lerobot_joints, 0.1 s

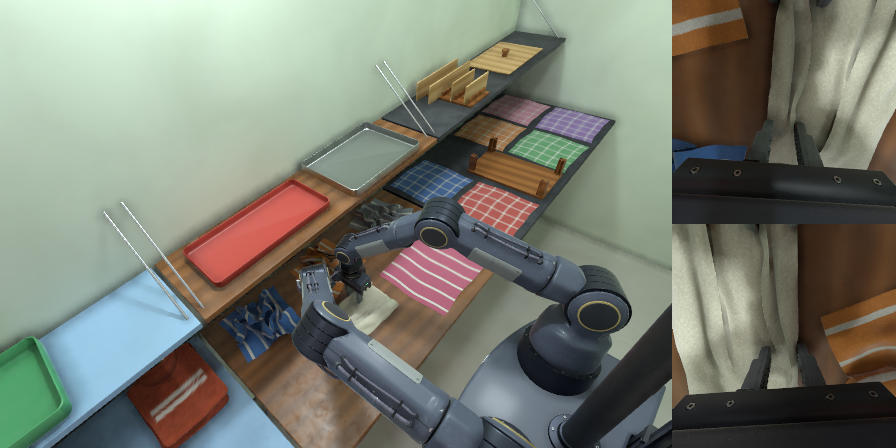R joints -22 79 -22 57 4 51 -76, 606 -47 14, 0 0 -100, 100 0 0, 32. L joints 2 75 20 60 -48 58 -55, 607 88 15, 0 0 -100, -100 0 0, 26. Torso joints 519. Base. Camera 80 439 1013, 55 -47 -69, -71 -69 -10
{"right_j1.pos": -22.0, "right_j2.pos": 78.8, "right_j3.pos": -22.3, "right_j4.pos": 56.6, "right_j5.pos": 3.6, "right_j6.pos": 51.5, "right_j7.pos": -76.2, "right_grip.pos": 29, "left_j1.pos": 1.6, "left_j2.pos": 75.5, "left_j3.pos": 19.6, "left_j4.pos": 60.2, "left_j5.pos": -48.0, "left_j6.pos": 57.5, "left_j7.pos": -54.9, "left_grip.pos": 23, "t1.pos": 518.8, "forward.pos": 0.0, "left.pos": 0.0, "turn_left.pos": 0.0}

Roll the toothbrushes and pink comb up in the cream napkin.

{"right_j1.pos": -22.1, "right_j2.pos": 78.5, "right_j3.pos": -22.2, "right_j4.pos": 57.4, "right_j5.pos": 3.5, "right_j6.pos": 51.0, "right_j7.pos": -76.2, "right_grip.pos": 18, "left_j1.pos": 1.6, "left_j2.pos": 75.2, "left_j3.pos": 19.5, "left_j4.pos": 60.9, "left_j5.pos": -48.1, "left_j6.pos": 57.3, "left_j7.pos": -54.6, "left_grip.pos": 17, "t1.pos": 518.8, "forward.pos": 0.1, "left.pos": 0.1, "turn_left.pos": 0.0}
